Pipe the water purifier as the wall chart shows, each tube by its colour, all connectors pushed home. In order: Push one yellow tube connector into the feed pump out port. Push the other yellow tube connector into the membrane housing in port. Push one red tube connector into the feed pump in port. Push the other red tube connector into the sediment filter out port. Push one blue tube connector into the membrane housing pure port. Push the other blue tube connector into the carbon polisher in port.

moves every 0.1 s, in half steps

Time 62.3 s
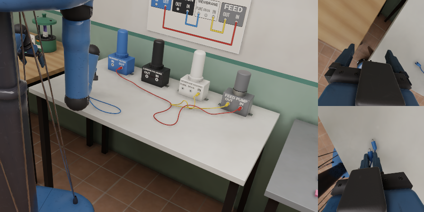C527 R415676635474593527568498573014e428648544 L341665663508590542599497487094e322648568

R603464504498534494500
R609476505499534496500
R611484504501534494500
R612488502501534494500
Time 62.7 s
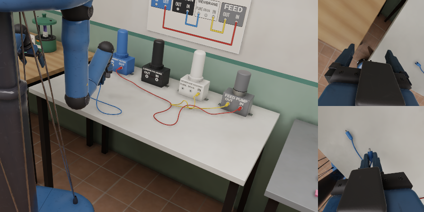C527 R439671636485594532584496553014e427649547 L341666663508590542599497487094e322648568

R611492504502534496500
R613494504502534496500
R613496504500534497500
R612498502502534499500
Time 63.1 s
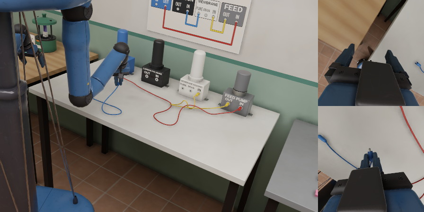C527 R460670636493593535594494533014e430649552 L341665663508590542599497487094e322648568

R612500502502534499500
R613502504502534499500
R612502505502534499500
R612502505503534500500
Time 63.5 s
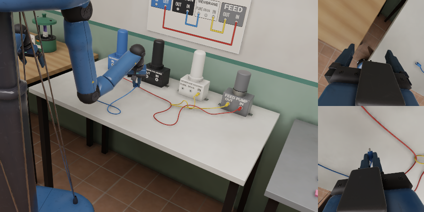C527 R485670637502593537599494509014e437648560 L341665663508590542599497487094e322648568

R612504505501534502500
R613506507501534502500
R611508511501532502500
R610510512501532502500
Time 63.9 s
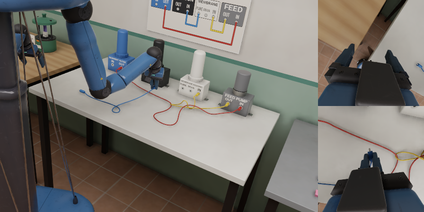C527 R509671639510593537599496484014e448645567 L341665663508590542599497487094e322648568

R608512516501532502500
R607516525501532502500
R602522531503532503500
R586524544503530503500
